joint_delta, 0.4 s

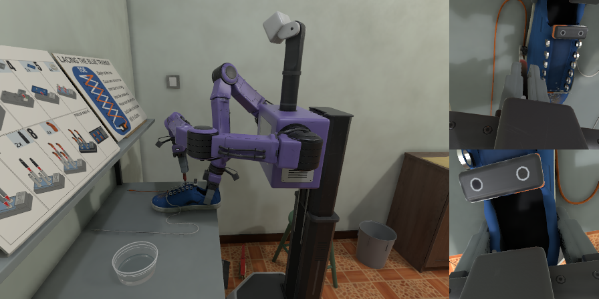R joints 137 -8 38 130 -92 -33 138, 349 -43 43, 29 1 -96, 1 -100 -1, 73. L joints 92 -3 87 70 -42 -114 -75, 452 -99 149, -16 4 -99, 10 99 2, 9. Torso joints 740. Base. Camera 321 885 567, -4 -95 -31, -100 4 2

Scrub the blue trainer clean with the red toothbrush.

R494497494493518500492490 L516474479407464529592491 T498 B500500500
